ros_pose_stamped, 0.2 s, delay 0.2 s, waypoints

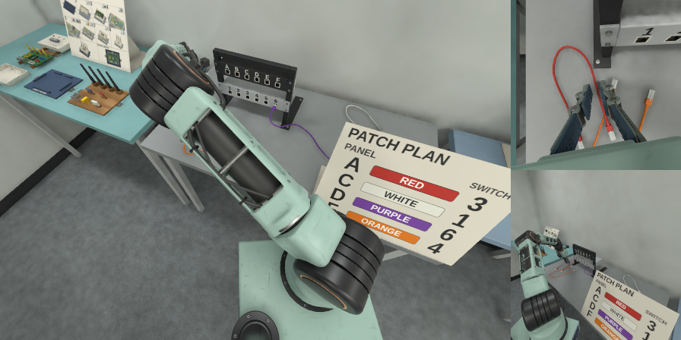R 679 287 58, 37 -10 -93, -23 -97 1, 18. Base. Camera -11 131 642, 53 -3 -85, -6 -100 0
pose: {position: {x: 0.6787, y: 0.2872, z: 0.0578}, orientation: {x: 0.975, y: -0.111, z: 0.191, w: 0.027}}
gripper: {position: 0.0182}
base: {forward: 0.0000, left: 0.0000, turn_left: 0.000}

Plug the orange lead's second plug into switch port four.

pose: {position: {x: 0.6826, y: 0.2860, z: 0.0468}, orientation: {x: 0.975, y: -0.111, z: 0.193, w: 0.024}}
base: {forward: -0.0001, left: -0.0002, turn_left: 0.001}
